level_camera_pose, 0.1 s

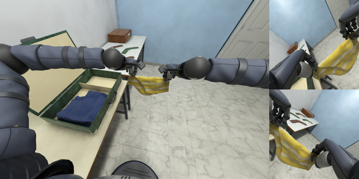R 178 322 405, -4 97 24, -1 -25 97, 0, tips 16 43 122, 22 57 126, 4 55 125, -12 51 122, -27 53 109. L -6 314 438, 12 97 22, -35 25 -90, 0, tips 16 -44 122, 20 -58 126, 4 -56 124, -12 -52 122, -28 -54 109. Base. Head 10 45. Camera 615, 0 71 71, 100 0 0
R545580351496597524499475597000t500500500i500500500m500500500r500500500l500500500 L498578360512597522465525410000t500500500i500500500m500500500r500500500l500500500 B500500500 E500500

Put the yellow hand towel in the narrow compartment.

R544580351t502514494i499488496m500495498 Lt501486494i500513495m500503498 B500500535
